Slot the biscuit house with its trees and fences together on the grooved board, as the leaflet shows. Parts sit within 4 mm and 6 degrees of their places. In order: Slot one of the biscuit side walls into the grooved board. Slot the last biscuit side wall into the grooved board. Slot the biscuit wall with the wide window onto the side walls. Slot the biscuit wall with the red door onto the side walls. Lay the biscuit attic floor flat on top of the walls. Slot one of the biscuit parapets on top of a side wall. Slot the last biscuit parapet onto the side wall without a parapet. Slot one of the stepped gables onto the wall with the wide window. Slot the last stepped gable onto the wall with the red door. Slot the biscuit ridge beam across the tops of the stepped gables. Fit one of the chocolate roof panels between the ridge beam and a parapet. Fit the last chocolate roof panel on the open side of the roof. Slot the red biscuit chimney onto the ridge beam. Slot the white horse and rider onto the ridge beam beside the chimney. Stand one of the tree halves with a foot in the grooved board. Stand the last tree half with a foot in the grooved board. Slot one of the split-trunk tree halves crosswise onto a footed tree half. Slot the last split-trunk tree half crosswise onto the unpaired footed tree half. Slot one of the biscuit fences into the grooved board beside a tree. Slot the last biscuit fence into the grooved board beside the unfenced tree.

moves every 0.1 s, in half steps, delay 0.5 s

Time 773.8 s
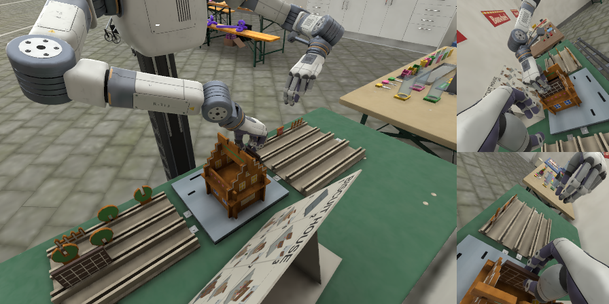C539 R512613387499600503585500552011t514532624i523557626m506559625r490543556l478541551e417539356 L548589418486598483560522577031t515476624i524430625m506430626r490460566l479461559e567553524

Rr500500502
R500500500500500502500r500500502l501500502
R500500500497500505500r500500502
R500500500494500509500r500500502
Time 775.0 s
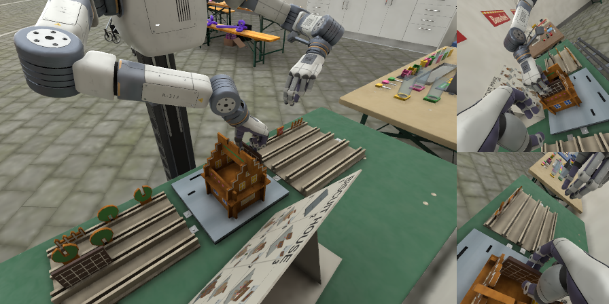C539 R511613387487599494584514552020t515529625i523565626m506564625r490540566l479539559e422536356 L548589418486598483560522577031t515476624i524430625m506430626r490460566l479461559e567553524

R497496497485500521500
R498490500
R500486500
R500482500
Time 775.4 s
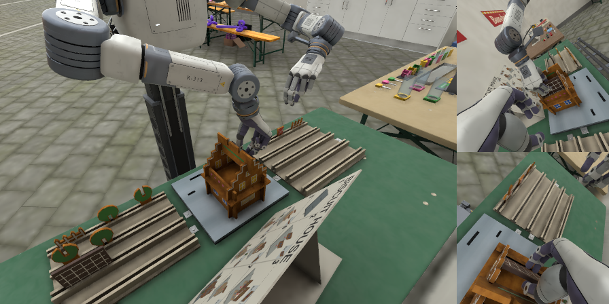C539 R509613385465591478578541547020t515529625i523565626m506564625r490540566l479539559e434530359 L548589418486598483560522577031t515476624i524429625m506430626r490460566l479461559e567553524

R500468500
R500450500e492466492
R500426500e492452492
R496406499500502500500e484442490 Le500502502
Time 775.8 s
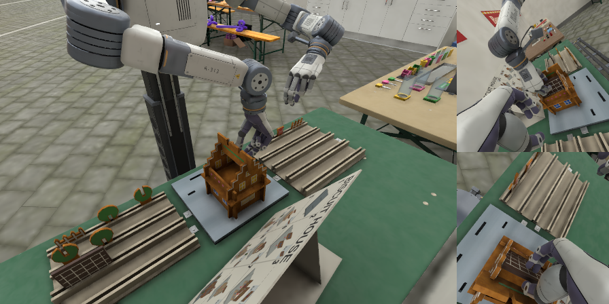C539 R509612385455584470572555543020t515529625i523565626m506564625r490540566l479539559e443526362 L548589418486598483560522577031t515476624i524430625m506430626r490460566l479461559e567553524

R485394494499506498500e467438484
R466402488499512496500e451438480
R438420475498522491500
R414448465499530487500
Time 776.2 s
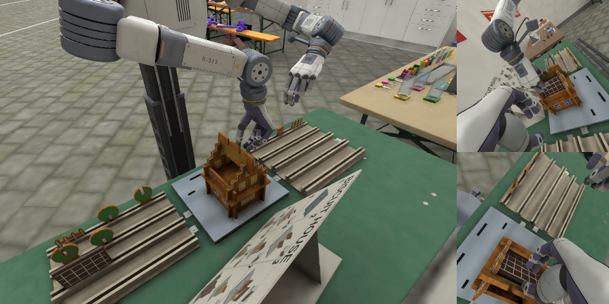C539 R509605384455584470572554543020t515529625i523565626m506564625r490540566l479539559e442523361 L548589418486598483560522577031t515476624i524429625m506430626r490460566l479461559e567553524

R399476460499534485500
R392498454500538484500
R390510451497538485500e360500485
R396514447497538485500
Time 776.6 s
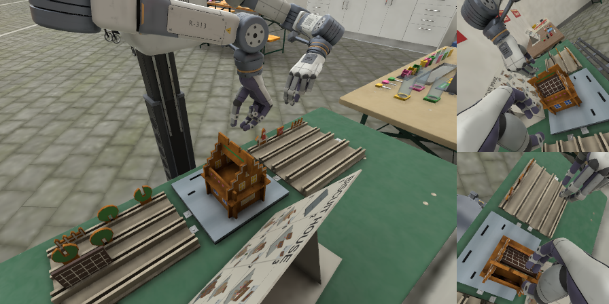C539 R506588384455585471575553540020t515529625i523565626m506564625r490540566l479539559e437512359 L548589418486597482560522577031t515476624i524430625m506430626r490460566l479461559e567552524

R400514444497538485500
R404514436498538483500
R405516430498538483500
R408516427497538485500e375518534
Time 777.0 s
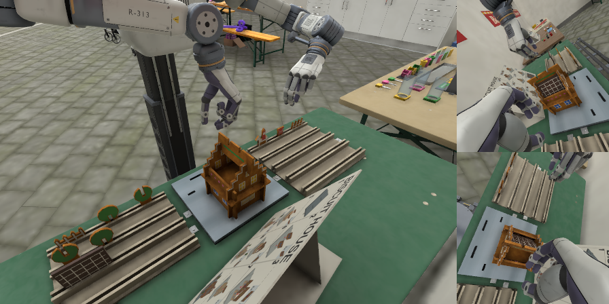C539 R486582376459589481587544519020t515529625i523565626m506564625r490540566l479539559e413507353 L548589418486597483560522577031t515476624i524430625m506430626r490460566l479461559e567553524

R411516425497538485500e387514541
R414514422497538485500
R416516422498538483500
R416514422498540483500
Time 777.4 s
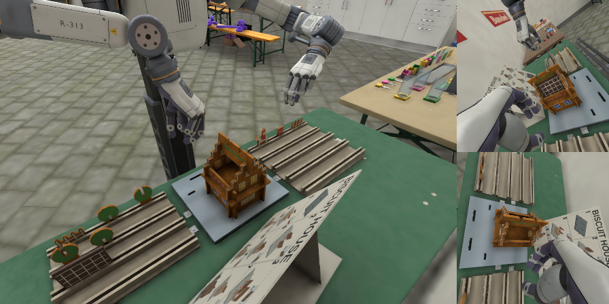C539 R467585365465593489594535496020t515529625i523565626m506564625r490540566l479539559e386510353 L548589418486597482560522577031t515476624i524430625m506430626r490460566l479461559e567554524

R414514422498540483500
R414516422497538485500
R414520422495538485500
R415524424495536485500
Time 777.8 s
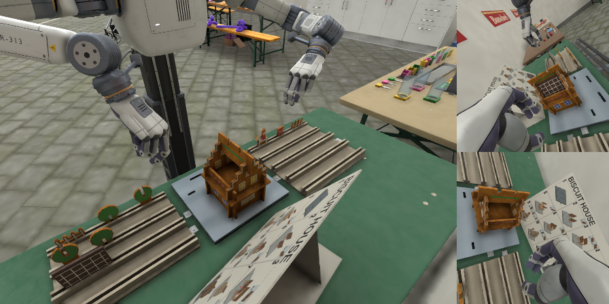C539 R452587353472596495593526475020t515529625i523565626m506564625r490540566l479539559e363513361 L548589418486597482560522577031t515476624i524430625m506430626r490460566l479461559e567553524

R419534427497536485500
R424546431497534485500
R434560441499530487500
R442572449498526489500
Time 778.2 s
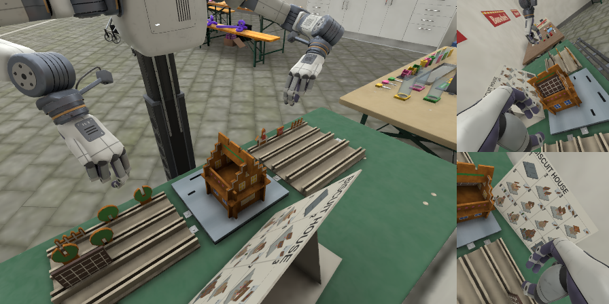C539 R435591336483599500585514448020t515529625i523565626m506564625r490540566l479539559e347517371 L548589418486597483560522577031t515476624i524430625m506430626r490460566l479461559e567553524

R454582460498520491500
R466586469497516493500
R476590478497510495500
R485588486499508498500e532514469
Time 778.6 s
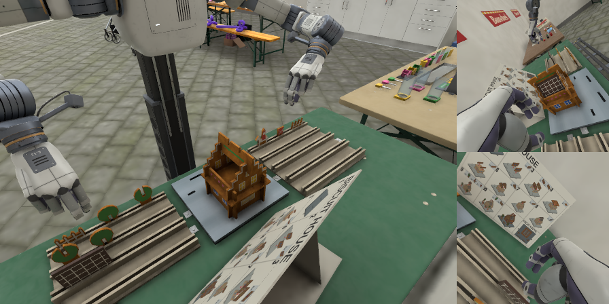C539 R421596324492600501573506432020t515529625i523565626m506564625r490540566l479539559e340519379 L548589418486597482560522577031t515476624i524430625m506430626r490460566l479461559e567553524

R491576494e531514472
R499554498e528514476
R500530500
hold
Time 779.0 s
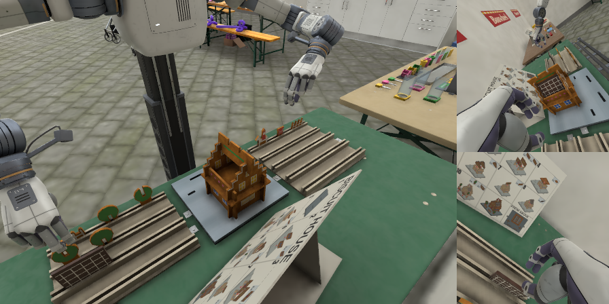C539 R412613316499600501562501421020t515529625i523565626m506564625r490540566l479539559e341520378 L548589418486598483560522577031t515476624i524429625m506430626r490460566l479461559e567553524

hold
hold
hold
R500518498t500505500i500495500m500495500
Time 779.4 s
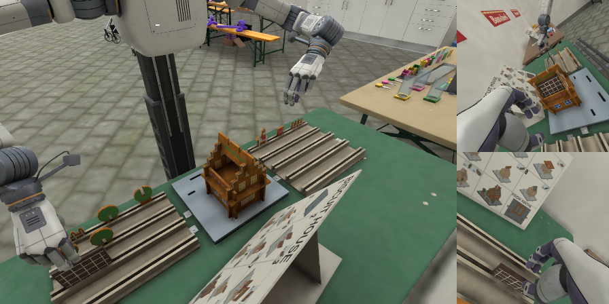C539 R410626314500600500560500420020t515529625i523565626m506564625r490540566l479539559e347523372 L548589418486598483560522577031t515476624i524429625m506430626r490460566l479461559e567553524

R502536500
R502544500t500505500i500494500m500495500
R502538500500500498500t500505500i500494500m500495500
R500524500t500505500i500494500m500495500
R500512502t500505500i500494500m500495500
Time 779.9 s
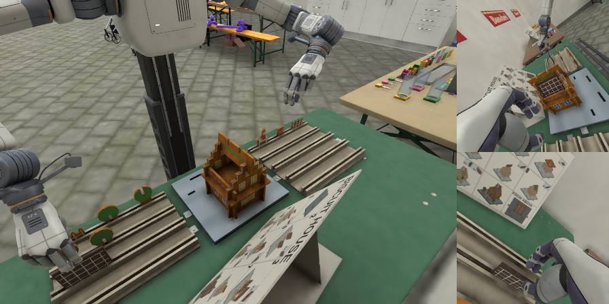C539 R410627314500600500560500420020t515529625i523565626m506564625r490540566l479539559e348524372 L548589418486598483560522577031t515476624i524430625m506430626r490460566l479461559e567553524

R500502500t500501500i500498500m500499500
Rt500508497i499496498m500498498r500500499
Rt501515494i498494497m500495497r500500497l500500497
Rt502519493i498491496m499493496l501500497
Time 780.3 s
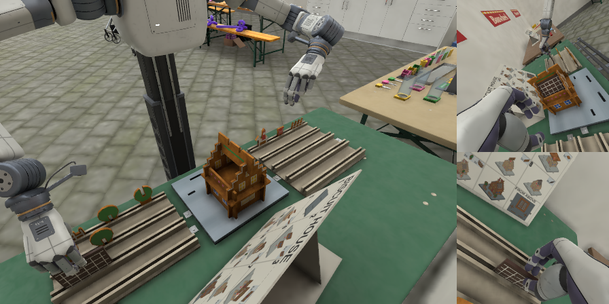C539 R411634314500600500560500420008t515535625i524558626m506558625r490540566l479539559e350527370 L548589418486598483560522577031t515476624i524430625m506430626r490460566l479461559e567553524

Rt502517494r500500497
Rm499492497r500500497l501501498
R500498500r500500497l500500498
R500494500r500500497l500500498
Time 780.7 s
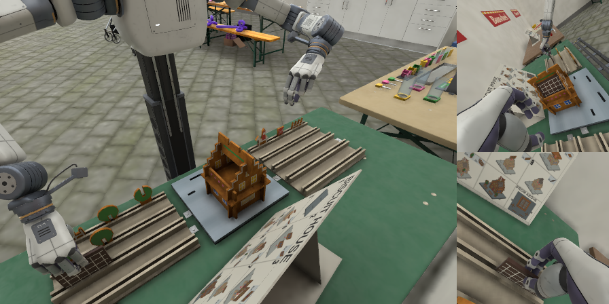C539 R410635314500600500560500420004t515536625i524555626m506556625r490540566l479539559e351528370 L548589418486598483560522577031t515476624i524430625m506430626r490460566l479461559e567553524

R500476500r500500497l500500498
R500456500
R505434503498498500500r500501498l500501498
R514426511500492500500
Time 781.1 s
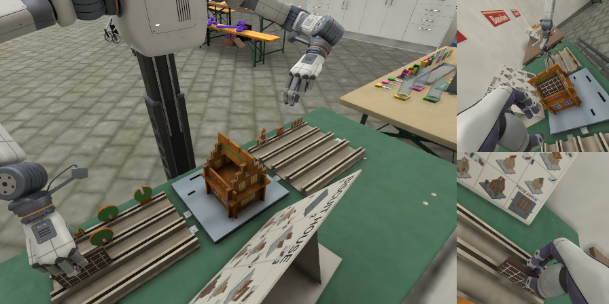C539 R410635314500600500560500420002t515538624i524555626m506555625r490540562l479540556e351528370 L548589418486598483560522577031t515476624i524429625m506430626r490460566l479461559e567553524

R537432527500480500500
R558444542500468500500r499501499l500501499
R576458553500460500500
R578466553500458500500
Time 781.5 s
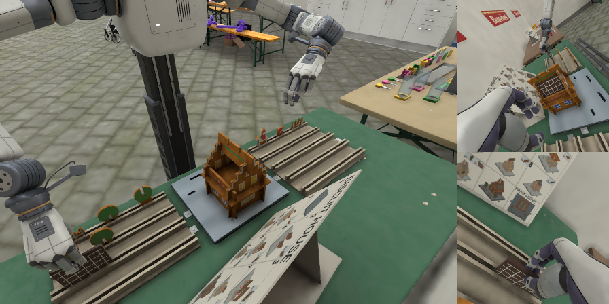C539 R411633314500600500560500420002t515538624i524555626m506555625r490540559l479540553e349526371 L548589418486598483560522577031t515476624i524430625m506430626r490460566l479461559e567553524

R579468556500456498500r500501499
R577468555500456498500
R577468555500456498500
R577468555500456500500
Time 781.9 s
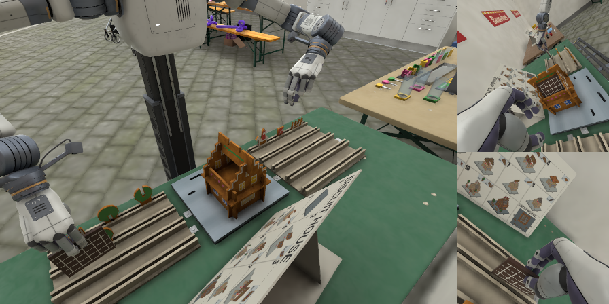C539 R416619319501600500568499427002t515538624i524555626m506555625r490541557l478541552e345521373 L548589418486598483560522577031t515476624i524429625m506430626r490460566l479461559e567553524

R577470555498458500500
R577468555499458498500
R577468555500458498500
R577468555500456498500
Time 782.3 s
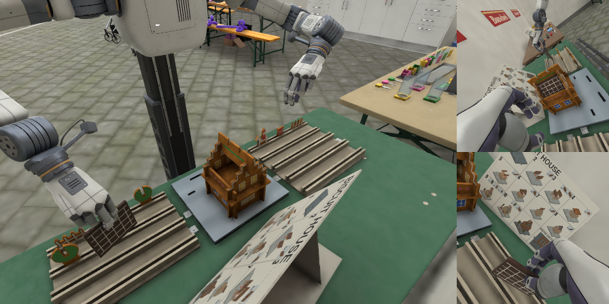C539 R429613328501600500584499446002t515538624i524555626m506555625r490542556l478542551e348520371 L548589418486598483560522577031t515476624i524429625m506430626r490460566l479461559e567553524

R577468555500456500500
R577470555500458500500e557490466
R577468555500458500500e563490468
R577468555500458498500e567492469
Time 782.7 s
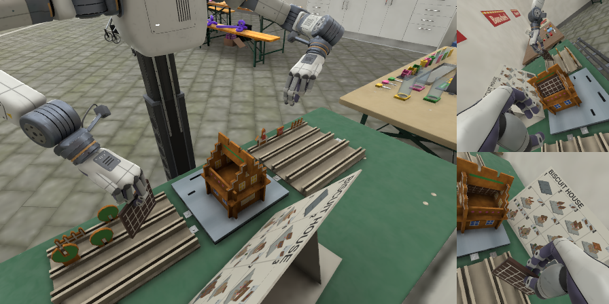C539 R446607339502600499597498474002t515538624i524555626m506555625r490542556l478542551e353519367 L548589418486598483560522577031t515476624i524430625m506430626r490460566l479461559e567553524

R577468555500456498500
R577470555500458498500
R577470555500458500500
R577470555500458500500e581500478
